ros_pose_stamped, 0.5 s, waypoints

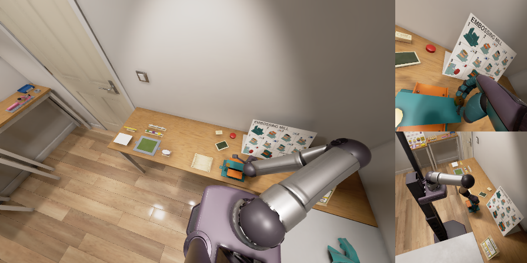R 409 -57 933, 1 0 -100, 91 -41 0, 18, tips 9 31 123, 24 62 125, 5 65 125, -10 43 56, -22 42 51. Base. Camera 10 173 1820, 53 16 -83, 28 -96 0
pose: {position: {x: 0.4090, y: -0.0572, z: 0.9334}, orientation: {x: -0.839, y: -0.545, z: -0.003, w: 0.000}}
gripper: {position: 0.0176}
thumb: {thumb_x: 0.0087, thumb_y: 0.0310, thumb_z: 0.1235}
index: {index_x: 0.0239, index_y: 0.0621, index_z: 0.1247}
middle: {middle_x: 0.0053, middle_y: 0.0651, middle_z: 0.1250}
ring: {ring_x: -0.0100, ring_y: 0.0427, ring_z: 0.0557}
little: {little_x: -0.0218, little_y: 0.0417, little_z: 0.0511}
base: {forward: 0.0000, left: 0.0000, turn_left: 0.000}

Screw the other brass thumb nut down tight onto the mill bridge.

pose: {position: {x: 0.4093, y: -0.0583, z: 0.9339}, orientation: {x: -0.881, y: -0.474, z: -0.003, w: 0.001}}
gripper: {position: 0.0028}
thumb: {thumb_x: 0.0272, thumb_y: 0.0660, thumb_z: 0.1076}
index: {index_x: 0.0210, index_y: 0.0475, index_z: 0.1187}
middle: {middle_x: 0.0050, middle_y: 0.0475, middle_z: 0.1169}
ring: {ring_x: -0.0101, ring_y: 0.0429, ring_z: 0.0554}
little: {little_x: -0.0214, little_y: 0.0417, little_z: 0.0511}
